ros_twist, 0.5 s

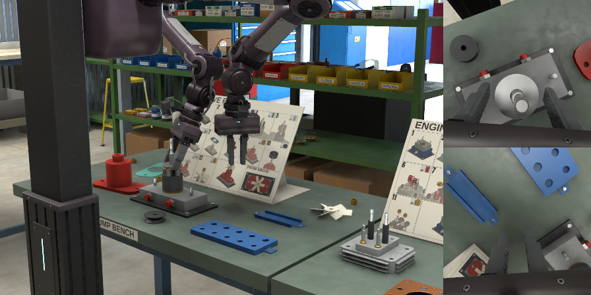R 285 -221 162, 0 0 -100, -83 56 1, 20. L 258 -1 125, -37 20 -91, 46 89 0, 70. Base. Camera -908 -1270 574, 71 66 -23, 68 -74 -1

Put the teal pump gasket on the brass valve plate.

right_twist: {linear: {x: 0.000, y: -0.001, z: 0.000}, angular: {x: 0.00, y: 0.00, z: 0.00}}
right_gripper: {position: 0.020}
left_twist: {linear: {x: 0.080, y: 0.002, z: 0.043}, angular: {x: -0.02, y: -0.04, z: 0.09}}
left_gripper: {position: 0.099}
cmd_vel: {linear: {x: 0.000, y: 0.000}, angular: {z: 0.000}}
